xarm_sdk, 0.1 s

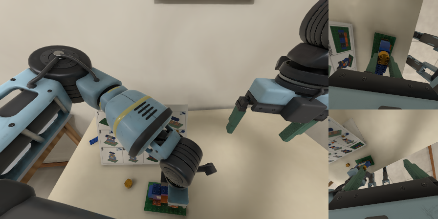R 397 -171 359, 0 0 -100, 0 -100 0, 110. L 302 0 132, 0 -1 -100, -99 -10 0, 30. Base. Camera 194 16 568, 74 14 -65, 19 -98 0
right.set_servo_cartesian([397.3, -170.8, 358.9, -180.0, 0.1, 0.1])
right.set_gripper_position(850)
left.set_servo_cartesian([302.5, 0.0, 132.0, 179.8, -0.3, -84.1])
left.set_gripper_position(233)
base.move(0.0, 0.0, 0.0)

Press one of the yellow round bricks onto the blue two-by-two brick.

right.set_servo_cartesian([397.4, -171.0, 359.1, -180.0, 0.0, 0.1])
left.set_servo_cartesian([302.5, 0.0, 127.0, 179.9, -0.3, -84.1])
left.set_gripper_position(160)
base.move(-0.1, -0.2, 0.0)
